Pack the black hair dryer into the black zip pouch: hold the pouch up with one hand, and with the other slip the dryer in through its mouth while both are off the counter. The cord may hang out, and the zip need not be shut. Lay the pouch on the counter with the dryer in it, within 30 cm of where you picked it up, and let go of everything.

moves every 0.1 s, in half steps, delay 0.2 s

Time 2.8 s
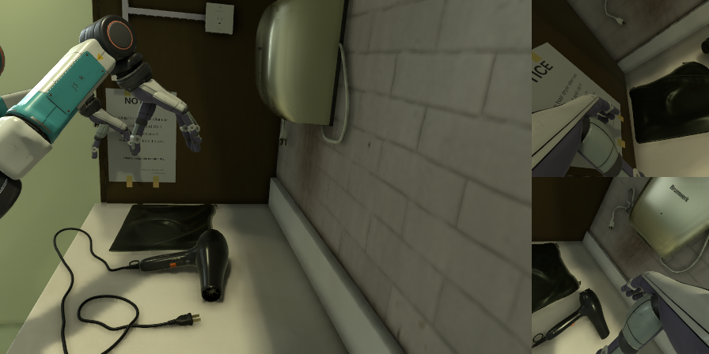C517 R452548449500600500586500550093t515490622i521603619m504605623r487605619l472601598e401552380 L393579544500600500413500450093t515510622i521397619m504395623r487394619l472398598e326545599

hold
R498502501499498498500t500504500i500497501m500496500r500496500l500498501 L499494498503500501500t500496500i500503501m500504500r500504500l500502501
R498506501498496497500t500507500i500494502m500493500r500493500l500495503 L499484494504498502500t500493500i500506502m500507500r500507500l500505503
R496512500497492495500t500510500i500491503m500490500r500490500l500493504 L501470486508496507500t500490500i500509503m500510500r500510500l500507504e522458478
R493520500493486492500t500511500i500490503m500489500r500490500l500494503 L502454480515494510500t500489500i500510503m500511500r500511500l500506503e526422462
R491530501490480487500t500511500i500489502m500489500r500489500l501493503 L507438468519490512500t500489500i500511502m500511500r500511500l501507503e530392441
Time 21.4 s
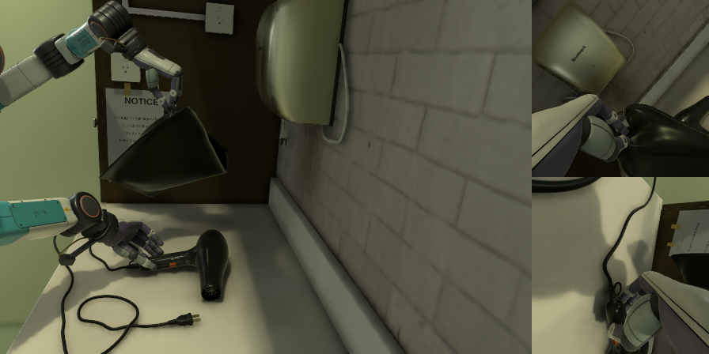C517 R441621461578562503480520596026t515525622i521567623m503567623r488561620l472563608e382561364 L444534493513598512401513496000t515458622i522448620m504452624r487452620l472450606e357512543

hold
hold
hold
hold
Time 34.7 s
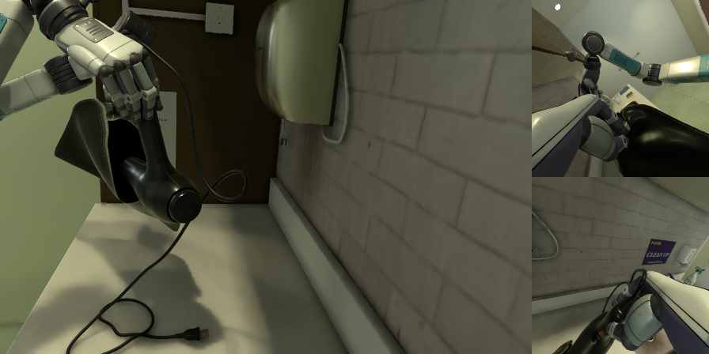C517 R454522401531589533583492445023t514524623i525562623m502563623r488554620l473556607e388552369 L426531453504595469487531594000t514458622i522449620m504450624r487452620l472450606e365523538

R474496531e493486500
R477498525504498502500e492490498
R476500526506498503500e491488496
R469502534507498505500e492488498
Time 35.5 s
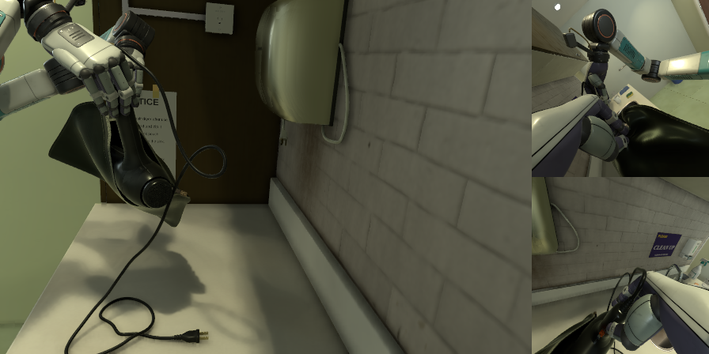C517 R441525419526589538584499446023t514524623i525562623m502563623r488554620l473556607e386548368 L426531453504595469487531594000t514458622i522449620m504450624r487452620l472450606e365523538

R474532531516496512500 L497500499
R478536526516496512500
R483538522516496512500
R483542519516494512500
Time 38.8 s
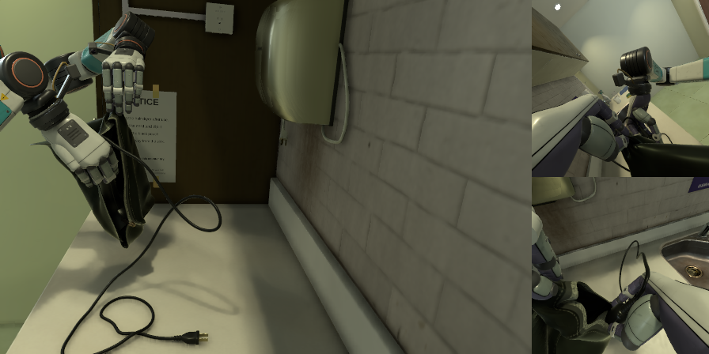C517 R424561441501575567584535459023t512525623i525562623m502564624r488554620l473555607e376569361 L426532453504595469487532594000t514457622i522449620m504450624r487452620l472450606e365523538

hold
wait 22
R499496498498498501500
R501488495
R507478492498498497500
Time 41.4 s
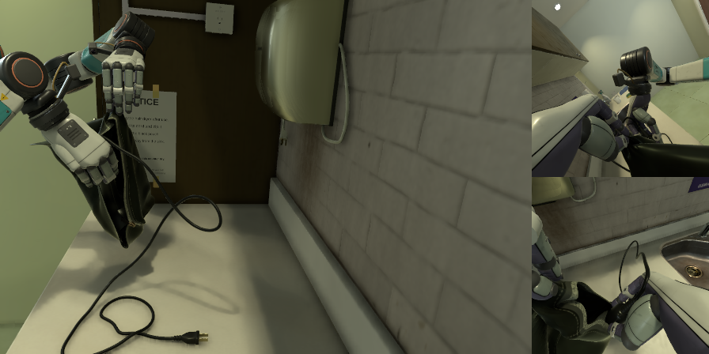C517 R424561441501575567584535459023t512525623i525562623m502564624r488554620l473555607e376569361 L426532453504595469487532594000t514457622i522449620m504450624r487452620l472450606e365523538

R509468488497496495500
R512456484496494493500
R514446480494494490500
R516440479493494488500
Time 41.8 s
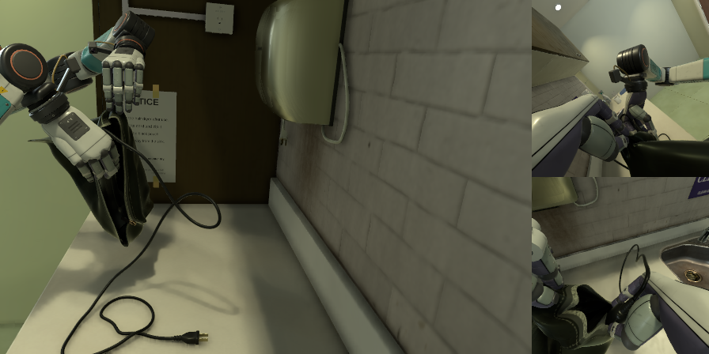C517 R426557439501576565586533460023t512525623i525562623m502564624r488554620l473555607e377567362 L426531453504595469487532594000t514457622i522449620m504450624r487452620l472450606e365523538

R517440481492494486500
R518440483494496485500
R518440483493496483500
R516442484490494483500
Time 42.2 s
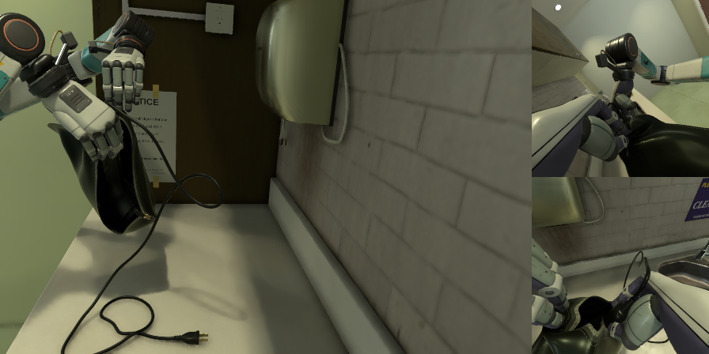C517 R430545434505580560590522463023t512525623i525562623m502564624r488554620l473555607e380561363 L426531453504595469487532594000t514457622i522449620m504450624r487452620l472450606e365523538

R516448484490494483500
R514456487494496485500
R510466489495496487500
R507474492497498490500
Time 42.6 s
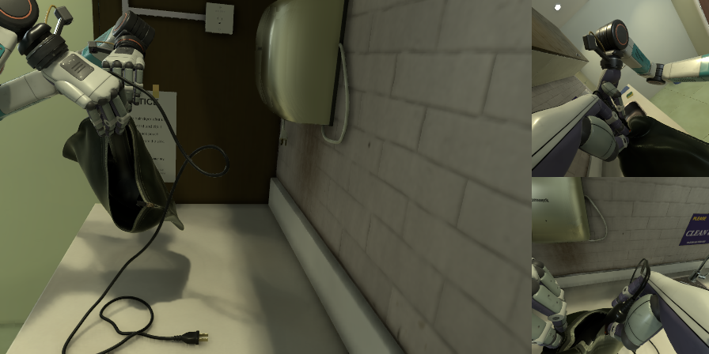C517 R434533430513583554594508466023t512525623i525562623m502564624r488554620l473555607e384556365 L426531453504595469487532594000t514457622i522449620m504450624r487452620l472450606e365523538

R504482495497500495500
hold
hold
R497498499502500499500
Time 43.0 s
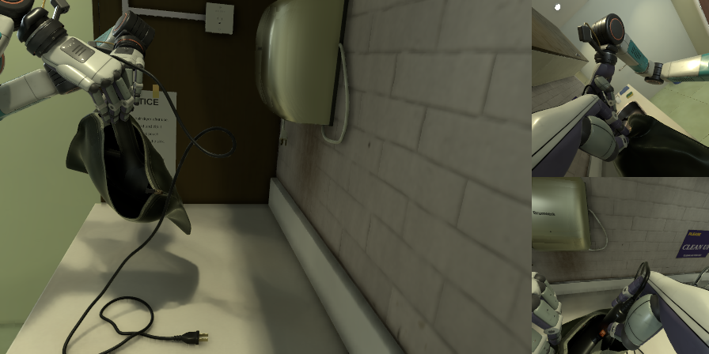C517 R436528428518585550594500467023t512525623i525562623m502564624r488554620l473555607e385553366 L426531453504595469487532594000t514457622i522449620m504450624r487452620l472450606e365523538

hold
hold
hold
hold
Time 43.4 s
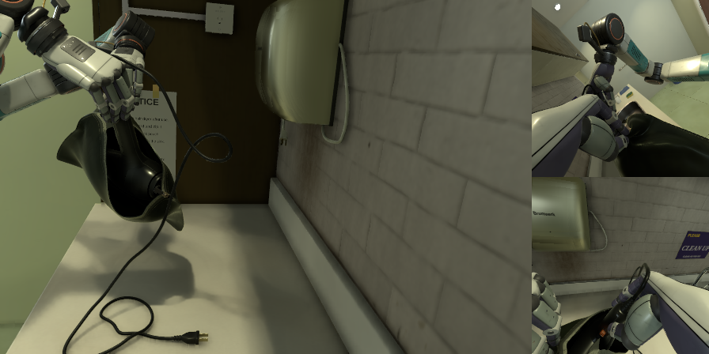C517 R436528428518585550594500467023t512525623i525562623m502564624r488554620l473555607e385553366 L426531453504595469487532594000t514457622i522449620m504450624r487452620l472450606e365523538

hold
hold
hold
hold
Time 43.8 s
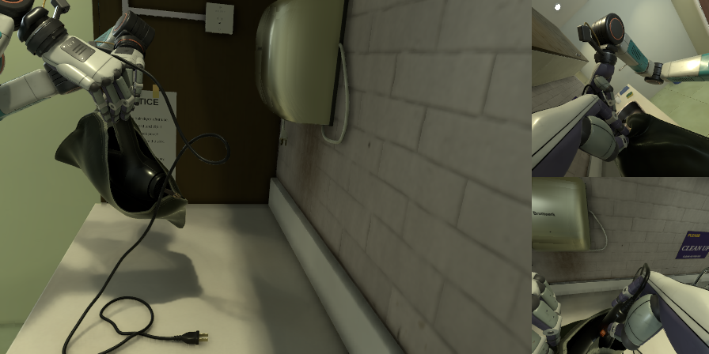C517 R436528428518585550594500467023t512525623i525562623m502564624r488554620l473555607e385553366 L426531453504595469487532594000t514457622i522449620m504450624r487452620l472450606e365523538

hold
hold
hold
hold
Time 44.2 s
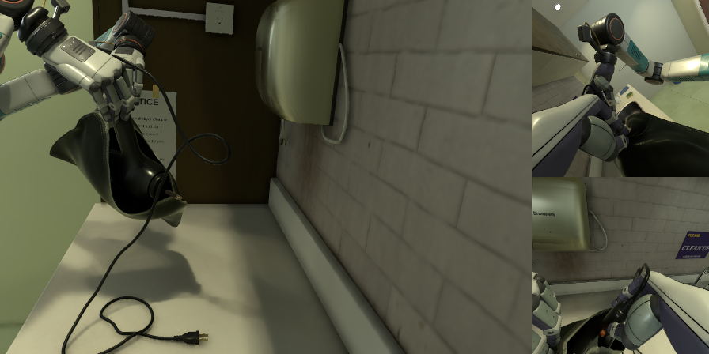C517 R436528428518585550594500467023t512525623i525562623m502564624r488554620l473555607e385553366 L426531453504595469487532594000t514457622i522449620m504450624r487452620l472450606e365523538

hold
hold
hold
hold
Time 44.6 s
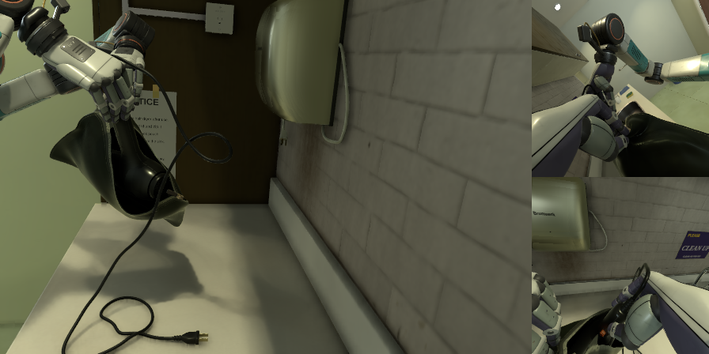C517 R436528428518585550594500467023t512525623i525562623m502564624r488554620l473555607e385553366 L426531453504595469487532594000t514457622i522449620m504450624r487452620l472450606e365523538

hold
R498498504503498501500
R498500508504498502500
R501506513503498505500
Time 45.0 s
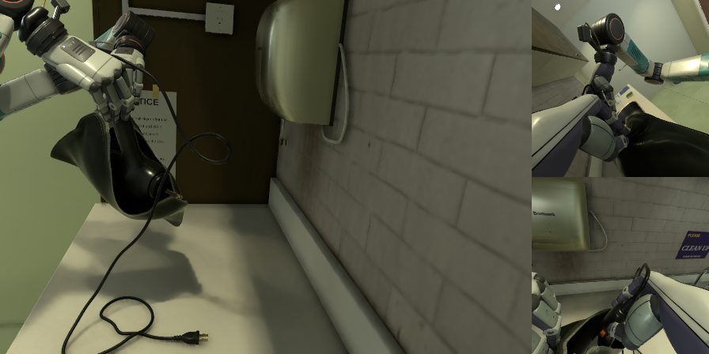C517 R436528428518585550594500467023t512525623i525562623m502564624r488554620l473555607e385553366 L426531453504595469487532594000t514457622i522449620m504450624r487452620l472450606e365523538

R502510520505496509500
R501518525509494511500
R499524526511492510500
R500530523513492511500
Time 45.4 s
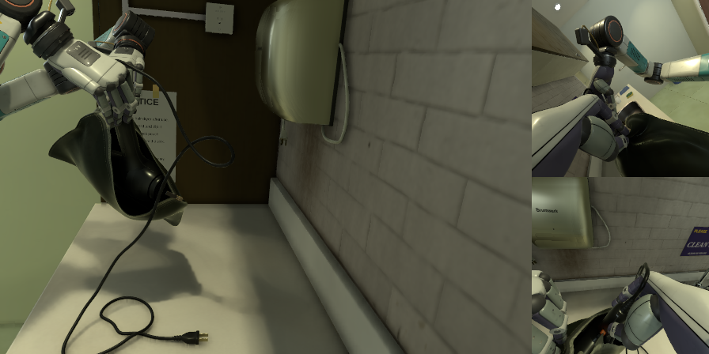C517 R437530432513584553595504469023t512525623i525562623m502564624r488554620l473555607e385553367 L426531453504595469487532594000t514457622i522449620m504450624r487452620l472450606e365523538

R501536518515494510500
R499540514514494508500
R498542513514494508500
R497540511511494507500
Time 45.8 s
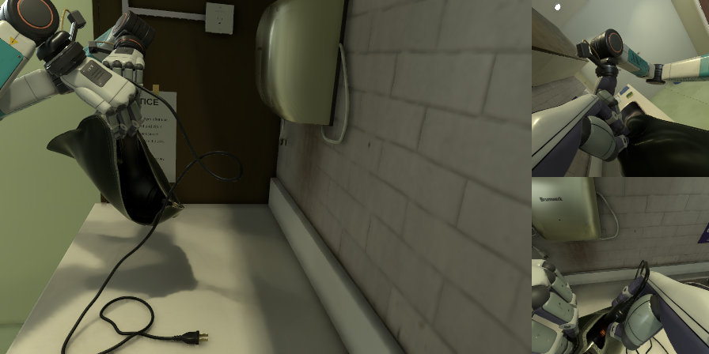C517 R437537437503580560596515476023t512525623i525562623m502564624r488554620l473555607e384556365 L426531453504595469487532594000t514457622i522449620m504450624r487452620l472450606e365523538

R496540509510496506500
R495540507508496507500
R492540507508498507500e483526494
R492540507507498505500e482528492
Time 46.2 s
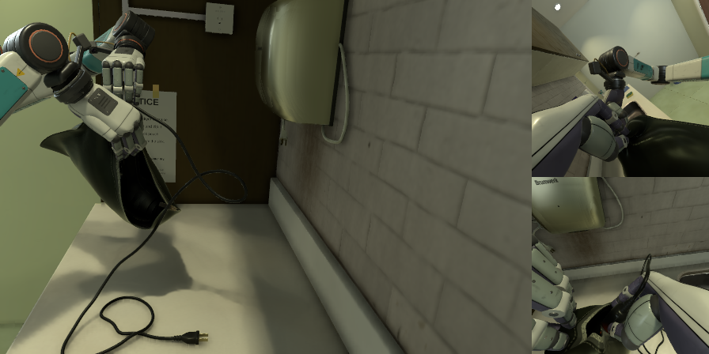C517 R436547440496575566596521481023t512525623i525562623m502564624r488554620l473555607e379562363 L426531453504595469487532594000t514457622i522449620m504450624r487452620l472450606e365523538

R491538505505498504500e482526492
R490538503505500504500
R489532504
R490528503502500503500
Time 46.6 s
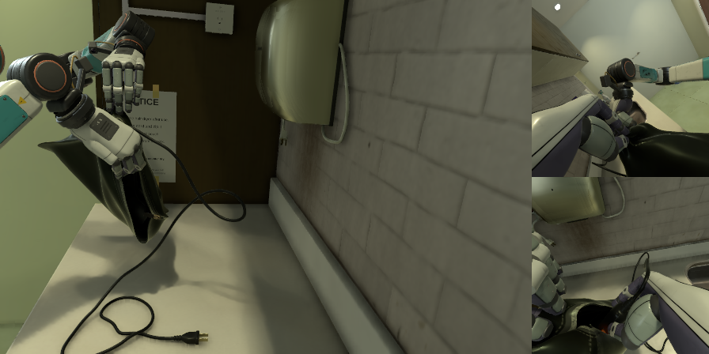C517 R435556442492572569595526484023t512525623i525562623m502564624r488554620l473555607e375568361 L426531453504595469487531594000t514457622i522449620m504450624r487452620l472450606e365523538

R492522502502500503500
R495516503
R497510502i495475491m503482493r500499500
hold
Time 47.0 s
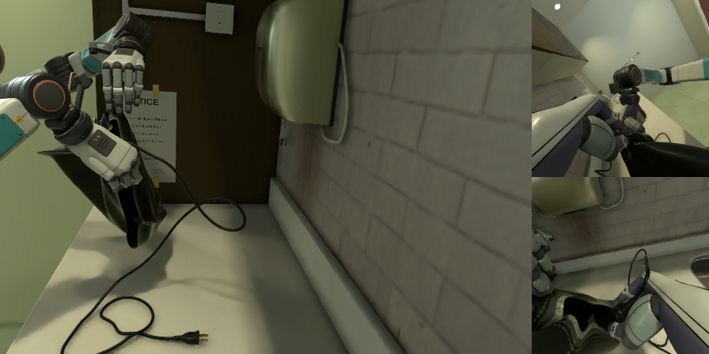C517 R433563443491570571595528484023t512525623i525562623m502564624r488554620l473555607e372571360 L426532453504595469487531594000t514458622i522449620m504450624r487452620l472450606e365523538

hold
Rt510548475i499472489m502481492r500499500l500499500
R498502501
hold
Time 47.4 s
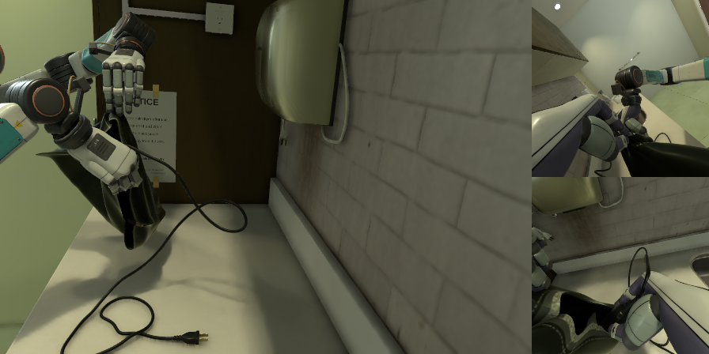C517 R433564443491569572595528485024t511525623i519563623m503564624r488553620l473555607e371572359 L426532453504595469487531594000t514458622i522449620m504449624r487452620l472450606e365523538

L498494501502500499500
hold
hold
hold
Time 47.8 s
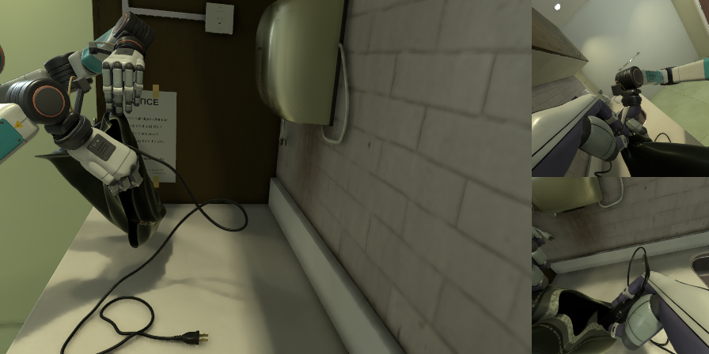C517 R433564443491569571595529484023t511525623i525562623m505565625r488553620l473554607e371572359 L426532453504595469487531594000t514458622i522449620m504450624r487452620l472450606e365523538

hold
hold
hold
hold
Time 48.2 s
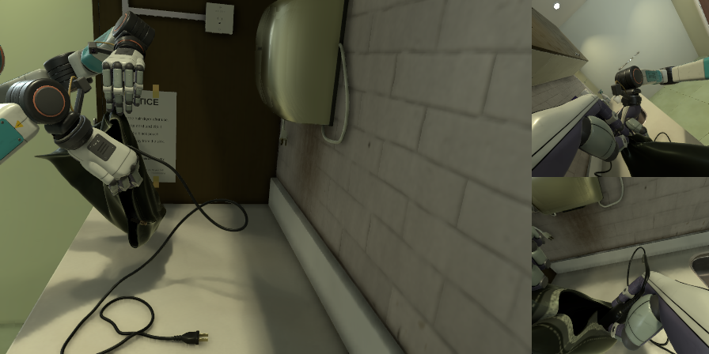C517 R433564443491569571595529484023t511525623i525562623m505565625r488552620l473554607e371572359 L426532453504595469487531594000t514458622i522449620m504450624r487452620l472450606e365522538

hold
hold
hold
hold
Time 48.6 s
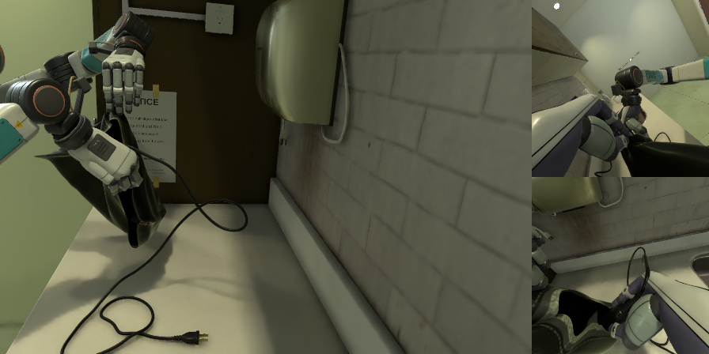C517 R433564443491569571595529484023t511525623i525562623m505565625r488552620l473554607e371572359 L426532453504595469487531594000t514458622i522449620m504450624r487452620l472450606e365522538

hold
hold
hold
hold
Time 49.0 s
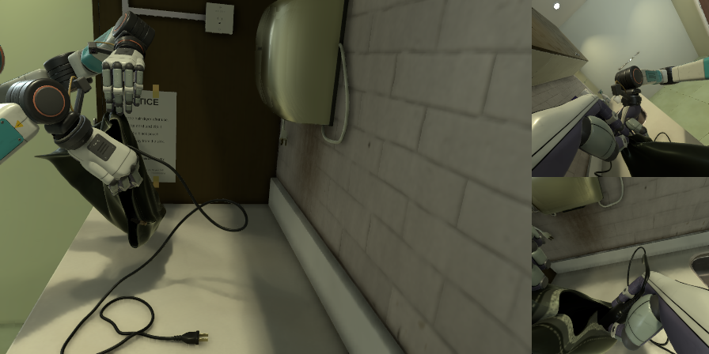C517 R433564443491569571595529484023t511525623i525562623m505565625r488552620l473554607e371572359 L426532453504595469487531594000t514458622i522449620m504450624r487452620l472450606e365522538

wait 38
R498498501500500500500
hold
hold
hold
Rt509544478i495477492
Rt508534486i496484495m499489495r499507500l499507501
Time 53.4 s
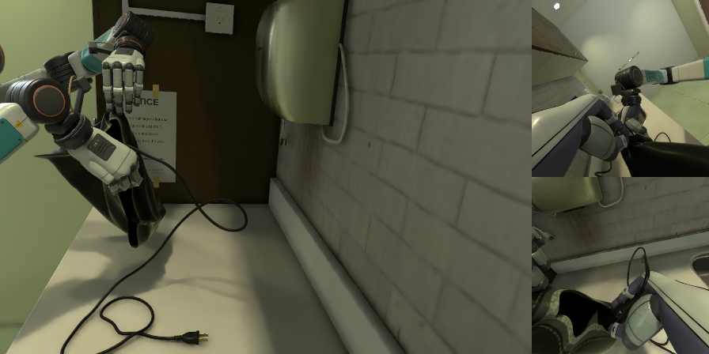C517 R433564443490569572594529485023t511525623i525562623m505565625r488552620l473554607e371572359 L426532453504595469487531594000t514457622i522449620m504449624r487452620l472450606e365522538

Rt505510496i497501499m499503497r499517501l499517501
Rt504494499i499513501m500510499r500521501l500521500
Rt504492499i499513500m501512498r501519500l501517499
Rt504491500i499513500r501510499l501510499
